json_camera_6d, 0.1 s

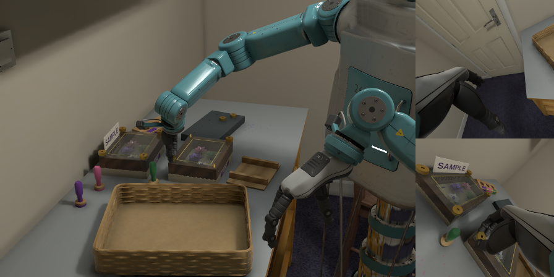R -109 51 1519, 1 91 42, 1 -42 91, 16, tips 15 31 124, 24 62 125, 6 63 125. L 153 148 849, 1 91 42, 90 -18 39, 96, tips 15 12 123, 21 -106 124, 4 -106 125. Base. Camera 1547, -1 -91 -42
{"right": {"position": [-0.109, 0.051, 1.519], "rotation": [-1.000, 0.000, 0.014, 0.013, -0.416, 0.909], "gripper": 0.016, "thumb": [0.015, 0.031, 0.124], "index": [0.024, 0.062, 0.125], "middle": [0.006, 0.063, 0.125]}, "left": {"position": [0.153, 0.148, 0.849], "rotation": [-0.427, -0.376, 0.822, 0.904, -0.184, 0.386], "gripper": 0.096, "thumb": [0.015, 0.012, 0.123], "index": [0.021, -0.106, 0.124], "middle": [0.004, -0.106, 0.125]}, "base": [0.000, 0.000, 0.000]}

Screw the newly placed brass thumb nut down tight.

{"right": {"position": [-0.108, 0.050, 1.518], "rotation": [-0.922, -0.158, 0.353, 0.387, -0.390, 0.836], "gripper": 0.002, "thumb": [0.016, 0.041, 0.120], "index": [0.023, 0.056, 0.123], "middle": [0.006, 0.059, 0.123]}, "left": {"position": [0.153, 0.148, 0.849], "rotation": [-0.427, -0.378, 0.822, 0.904, -0.184, 0.385], "gripper": 0.096, "thumb": [0.015, 0.012, 0.123], "index": [0.021, -0.106, 0.124], "middle": [0.004, -0.106, 0.125]}, "base": [0.000, 0.000, 0.000]}
